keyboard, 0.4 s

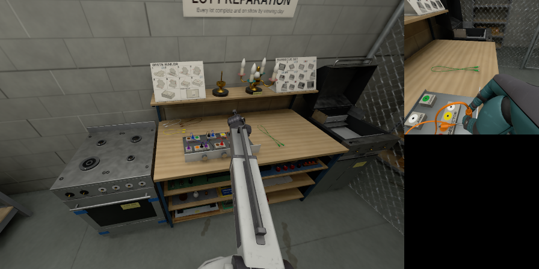R 270 598 804, -12 81 58, 99 13 3, 0, tips 15 41 122, 16 63 122, 7 33 71, -8 29 65, -17 31 56. Base. Camera 825, 0 61 79, 100 0 0

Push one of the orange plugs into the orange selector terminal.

> d1 r61 w47 i1 q5 l1
